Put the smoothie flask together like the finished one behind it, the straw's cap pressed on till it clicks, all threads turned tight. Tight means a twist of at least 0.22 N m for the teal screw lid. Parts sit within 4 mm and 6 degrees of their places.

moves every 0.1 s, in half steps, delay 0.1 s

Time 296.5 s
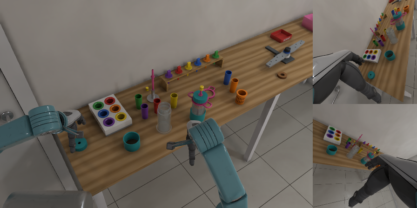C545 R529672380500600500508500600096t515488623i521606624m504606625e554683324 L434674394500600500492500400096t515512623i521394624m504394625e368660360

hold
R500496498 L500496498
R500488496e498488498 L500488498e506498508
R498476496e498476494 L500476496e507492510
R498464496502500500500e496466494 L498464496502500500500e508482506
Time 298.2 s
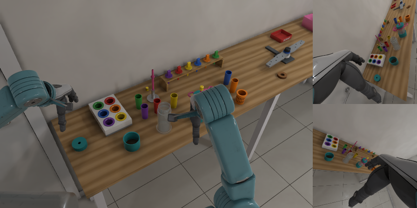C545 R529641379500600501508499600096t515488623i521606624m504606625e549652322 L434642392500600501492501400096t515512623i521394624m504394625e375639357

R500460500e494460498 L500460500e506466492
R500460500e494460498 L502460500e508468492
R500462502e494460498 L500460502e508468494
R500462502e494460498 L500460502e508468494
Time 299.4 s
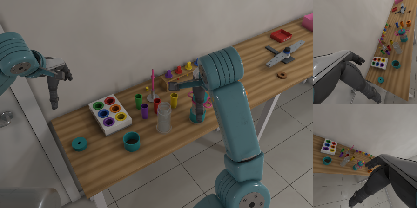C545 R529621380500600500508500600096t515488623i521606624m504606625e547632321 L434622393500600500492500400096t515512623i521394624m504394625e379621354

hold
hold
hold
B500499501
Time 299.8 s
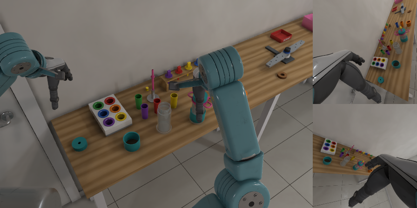C545 R529621380500600500508500600096t515488623i521606624m504606625e546632321 L434622393500600500492500400096t515512623i521394624m504394625e379621354

B501495503
B503490507
B504484510
B505478514
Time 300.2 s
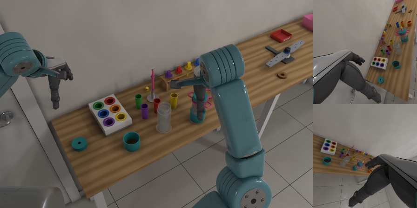C545 R530621382500600500506500600096t515488623i521606624m504606625e548632322 L435622394500600500494500400096t515512623i521394624m504394625e380621354

B506473517
L502500500 B508468520
B509463523
B510459527
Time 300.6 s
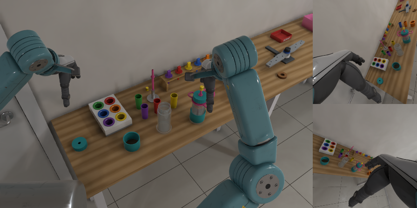C545 R538621391500600500500500600096t515488623i521606624m504606625e560632333 L443622397500600500500500400096t515512623i521394624m504394625e391621354

R502500500 B511455530
B513451532
B514447534
B515444537
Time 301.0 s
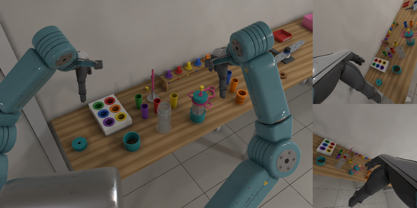C545 R548621405500600500490500600096t515488623i521606624m504606625e576632350 L452622402500600500510500400096t515512623i521394624m504394625e405621354

B515441539
B516438540
B517435542
B518433543
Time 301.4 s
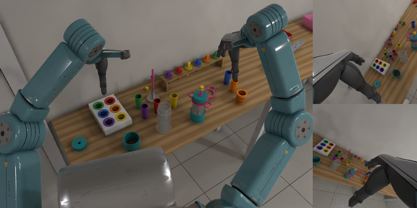C545 R558621422500600500479500598096t515488623i521606624m504606625e589632367 L463622408500600500520500402096t515512623i521394624m504394625e418621355

B519432544
B519431545
B519430546
B519430546
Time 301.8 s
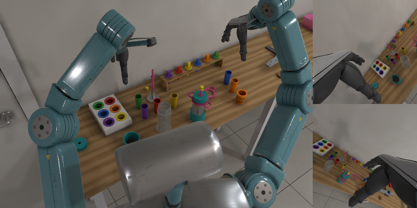C545 R567621446500600500466500594096t515488623i521606624m504606625e605632395 L475622419500600500534500406096t515512623i521394624m504394625e438621360

B519430546
B518431545
B518432545
B518433544
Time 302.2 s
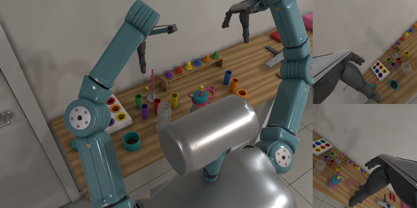C545 R574621473500600500452500588096t515488623i521606624m504606625e621632433 L487622432500600500548500412096t515512623i521394624m504394625e462621369

B518434543
B517436541
B516439539
B515443537
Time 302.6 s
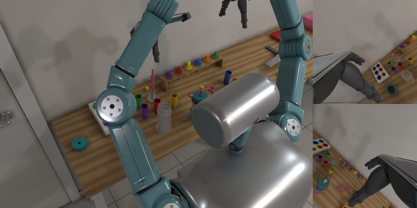C545 R576621494500600500442500581096t515488623i521606624m504606625e626631456 L494622443500600500558500418096t515512623i521394624m504394625e475621376

B514446536
B513449533
B512453530
B511457528
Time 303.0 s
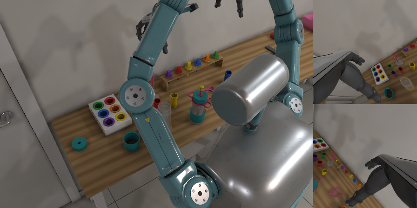C545 R575621515500600500433500574096t515488623i521606624m504606625e630631487 L500622455500600500567500426096t515512623i521394624m504394625e491621388

B509462525
B508467522
B507471519
B506476515
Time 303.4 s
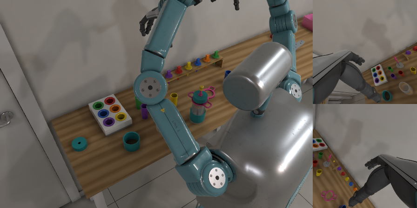C545 R574621527500600500428500569096t515488623i521606624m504606625e630631503 L503622462500600500572500431096t515512623i521394624m504394625e498621395

B504482512
B503487508
B502492505
hold
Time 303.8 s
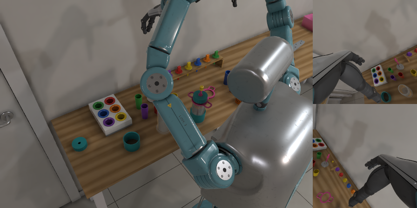C545 R573621533500600500426500567096t515488623i521606624m504606625e630632510 L504622466500600500574500433096t515512623i521394624m504394625e501621398

hold
hold
hold
hold
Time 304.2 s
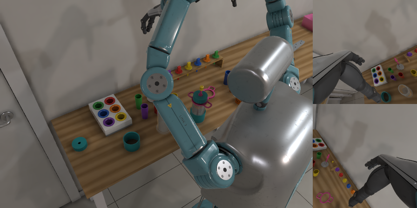C545 R573621532500600500426500567096t515488623i521606624m504606625e630632510 L504622465500600500574500433096t515512623i521394624m504394625e501621398

hold
hold
R500522498t500501500i500499500m500499500 L490520493504502496500e471512484
R502548498500498500500t500503501i500498501e538526508 L479542487507504490500e444524467
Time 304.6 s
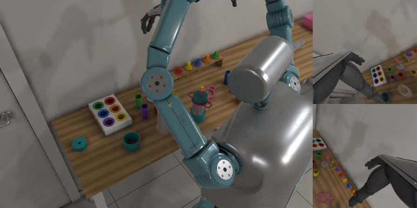C545 R573622532500600500426500567096t515488623i521605624m504606625e631633510 L504623465501600501574500432096t515512623i521394624m504394625e499622397

R500574500500496500500t500513503i500491502m500493500e560536507 L467564480509506486500e423538444
R502590498500496500500t500501501i500499501m500498500e562548507 L461580476511508483500e416544427
R502602496500496500500e556560509 L458590472513508481500e416560425
R502606496498496500500e552558505 L456592472513508479500
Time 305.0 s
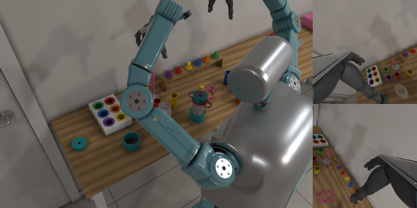C545 R573641532500600501424500565095t515493624i521602625m504603625e643643512 L496639460512599509570498429096t515512623i521394624m504394625e482631383

R502606498498496500500 L455592473515508479500
R502604498500494502500 L455592473515508481500
R504604496 L456592472513508481500
R504604496500496500500 L456592472513508481500
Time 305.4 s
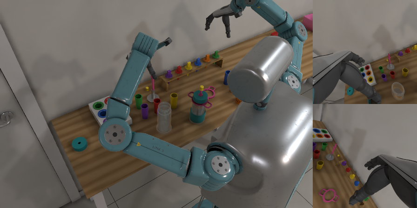C545 R574663531500600501422500563096t515491624i521603625m504603625e654654511 L488659455527594518565496424096t515512623i521394624m504394625e470651368

R502604498498496500500 L456594472513508481500
R502604498498496500500 L455594473513508481500
R502604498500496500500 L455594473515508481500
R502604498500494500500 L457594474515508481500
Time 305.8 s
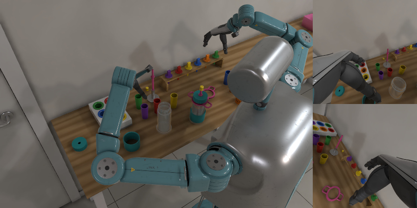C545 R574686531500600500420500560096t515491624i521603625m504604625e662662508 L479679449542587526560495420096t515512623i521394624m504394625e467669352

R502604496 L458594472513508481500
R504604496500496500500 L455594473513508481500
R504604498500496500500 L455594473515508481500
R502604498500496502500 L455594473515508481500
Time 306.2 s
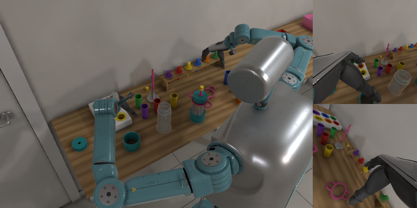C545 R575708530501600500418500557096t515491624i521603625m504604625e667666505 L470699444555577531554496416096t515512623i521394624m504394625e470682339

R502604496500496502500 L455594473513508481500
R502604496500494500500 L455594473513508481500
R502600498 L457594474513508481500
R502592498500496500500 L459596476515508481500
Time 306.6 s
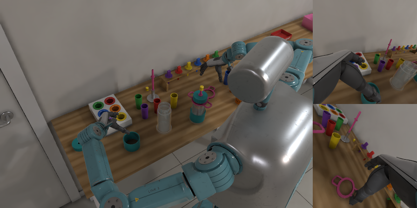C545 R575730529500600500416500555096t515491624i521603625m504604625e667669505 L461718438568565535548497412096t515512623i521394624m504394625e473693336

R502572498 L463592478513508483500
R500550500 L471586480511508485500
R500526502 L490564491509506490500
L510542505
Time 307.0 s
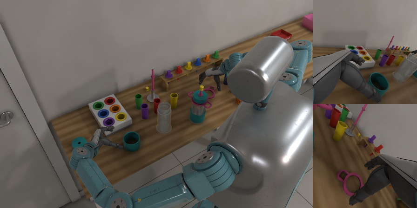C545 R576741529500600500416500554096t515491624i521603625m504604625e665671506 L456734434576554537544499410096t515512623i521394624m504394625e476701341

L514518507
L506506502500500500500
hold
hold
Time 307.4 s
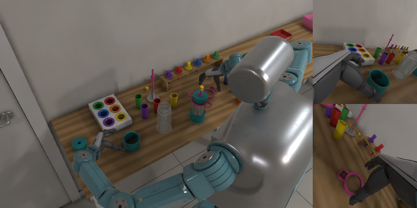C545 R576742529500600500416500554096t515491624i521603625m504604625e665671506 L457738435577553537543500410096t515512623i521394624m504394625e477705343

L518510509
L537524518e504508496
L549534525498500500500
L549536525
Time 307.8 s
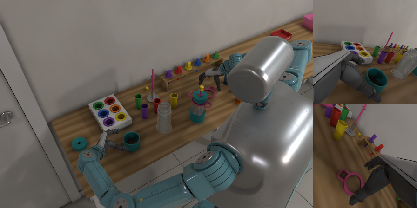C545 R576742529500600500416500554096t515491624i521603625m504604625e665671506 L464742438577553536543500410096t515512623i521394624m504394625e478706342

L545532523
L533522516
L518512507
L506504502
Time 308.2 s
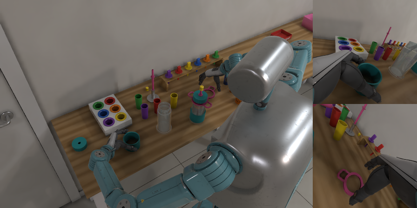C545 R576742529500600500416500554096t515491624i521603625m504604625e665671506 L471747442577553536543500410096t515512623i521394624m504394625e480709343

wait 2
Lt500498501i500502501m500503500
Lt500492501i500508501m500508500
Lt500489501i500511501m500512500
Lt500488500i500512500m500512500
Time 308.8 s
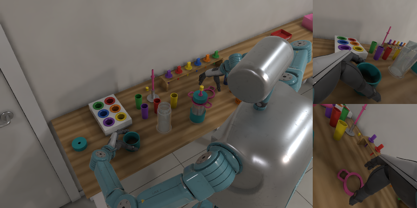C545 R576742529500600500416500554096t515491624i521603625m504604625e665671506 L471747442577553536543499410092t515506624i521401626m504399625e480709343

Lt500498500i500501500m500501500
Lt500493500i500504500m500502500
Lt500496500i500504500m500505500
Lt500495500i500502500m500502500
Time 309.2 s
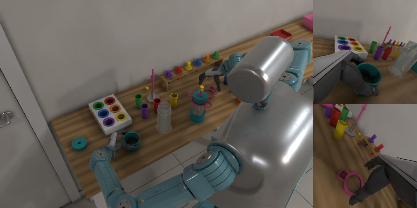C545 R576742529500600500416500554096t515491624i521603625m504604625e665671506 L471747442577553536543499410079t515499624i521407626m504405625e480709343

Lt500493501i500503501m500501500
Lt500489501i500505501m500501500
L500496500
L500480500i500507500m500504500
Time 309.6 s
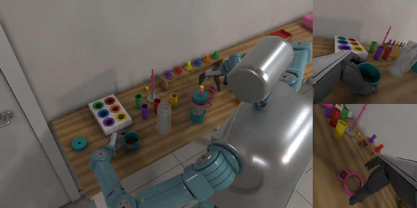C545 R576742529500600500416500554096t515491624i521603625m504604625e665671506 L471747442577553536543499410073t515495625i521408626m504408625e480709343

L500456500
L500430500t501491500
L500412500
L504404502
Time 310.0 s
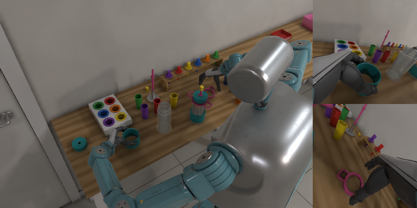C545 R576742529500600500416500554096t515491624i521603625m504604625e665671506 L471736442576553536543499410073t515496625i521408626m504408625e478704339

L510402507e481456489
L523404515e480458495
L537410522e484464503
L550424533e487474511
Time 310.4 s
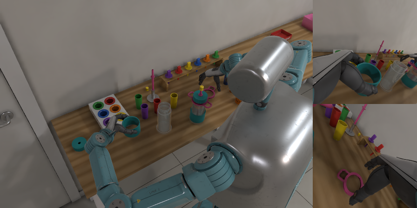C545 R576742529500600500416500554096t515491624i521603625m504604625e665671506 L474716444576553536543499410073t515496625i521408626m504408625e474695338

L562438539e487478521
L574454546
L579464550
L581472553
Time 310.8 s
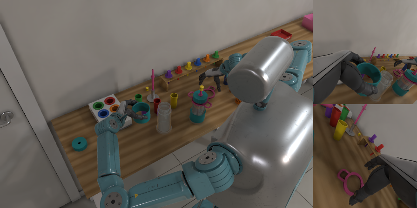C545 R576742529500600500416500554096t515491624i521603625m504604625e665671506 L488704453577553536543499410073t515496625i521408626m504408625e471692344

L583478551
L579486548502500500500
L570492544
L546510531
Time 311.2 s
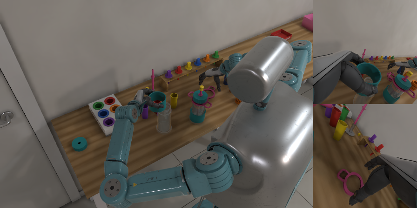C545 R576742529500600500416500554096t515491624i521603625m504604625e665671506 L505699464576553536543500410073t515496625i521408626m504408625e471692355

L521524513
R500500498 L506522502
L500508500
hold
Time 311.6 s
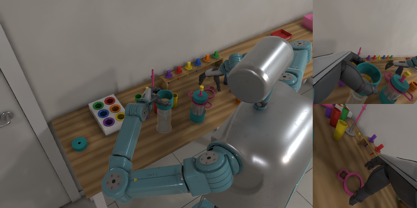C545 R576742529500600500416500554096t515491624i521603625m504604625e665671506 L510703467577553537543500410073t515496625i521408626m504408625e471694357

hold
L500510502498500502500
L500522502496500502500
L502530502496500502500e502502502
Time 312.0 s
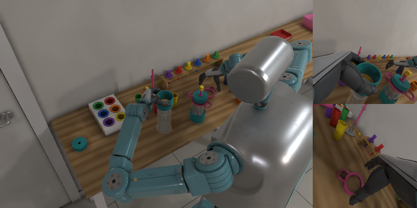C545 R576742529500600500416500554096t515491624i521603625m504604625e665671506 L510705467576554536543499410073t515496625i521408626m504408625e472694357

L500534502
L500548500
L500566500
L500578500
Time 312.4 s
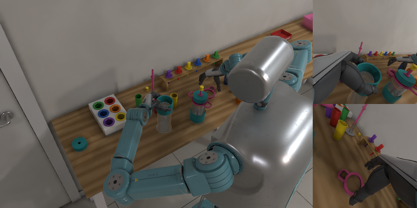C545 R576742529500600500416500554096t515491624i521603625m504604625e665671506 L510715467576555535543499410073t515496625i521408626m504408625e473698357

L500582500
L500584500
L500584500
L500576500
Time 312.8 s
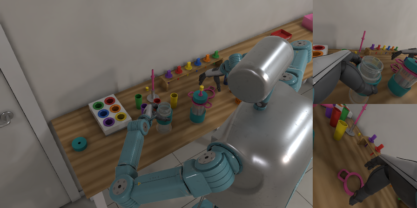C545 R576742529500600500416500554096t515491624i521603625m504604625e665671506 L510733467576555535543499410073t515496625i521409626m504408625e477706356

L500562500e512522503
L500544500e508514502
L500530500e506510502
L500514500
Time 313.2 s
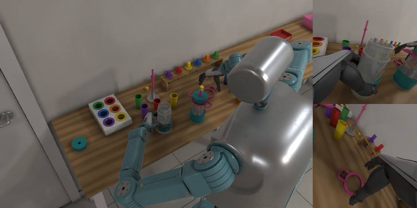C545 R576742529500600500416500554096t515491624i521603625m504604625e665671506 L510743467576555535543499410073t515496625i521409626m504408625e480710356

hold
hold
R500516504 Lt501495500i500503500m500501500
R500534506 Lt499500500i499500500m500501500
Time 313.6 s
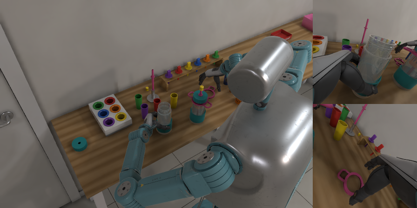C545 R576742529500600500416500554096t515491624i521603625m504604625e665671506 L510744467576555535543499410073t515496625i521409626m504408625e480710357

R502548504 L500502500t500501500i500499500m500499500
R502550502 Lt500501500i500498500m500498500
R500542500 Lt500502500i500498500m500497500
R500532500e488502507 Lt500503500i500497500m500497500
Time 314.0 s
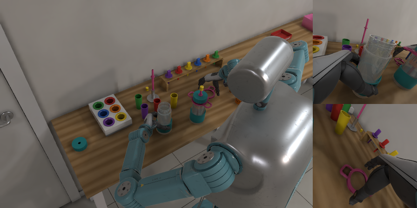C545 R576752530500600500416500554096t515491624i521603625m504604625e663673508 L510744467576555535543499410076t515498625i521407625m504407625e480710357

R500516500 Lt500509500i500492500m500492500
L496496498t500509500i500494501m500491500
R500502500 L480486491t500507499i500496500m500494500
L459472482i500498500
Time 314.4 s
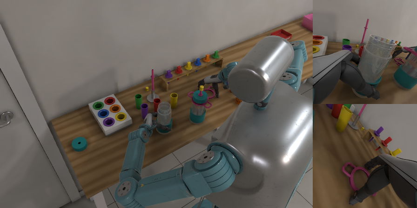C545 R576754530500600500416500554096t515491624i521603625m504604625e661673509 L508743467576555535543499410095t515508624i521399626m504397626e479709356

L437460475498498502500
L420454470496496506500
L407460471489492513500
L399474472483488519500
